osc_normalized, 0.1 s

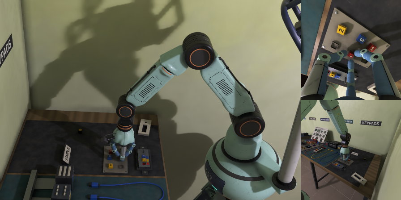R 416 -177 876, 1 0 -100, -33 -94 0, 23, tips 0 -19 147, 17 9 147, -17 10 146. Base. Camera 841 827 1883, -39 -74 -55, -91 40 11

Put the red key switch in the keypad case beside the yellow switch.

[0.001, -0.001, -0.007, 0.000, 0.000, 0.000, 0.68, 0.000, 0.000, 0.000, 0.000, 0.000, 0.000, 0.000, 0.000, 0.000, 0.000, 0.000, 0.000]
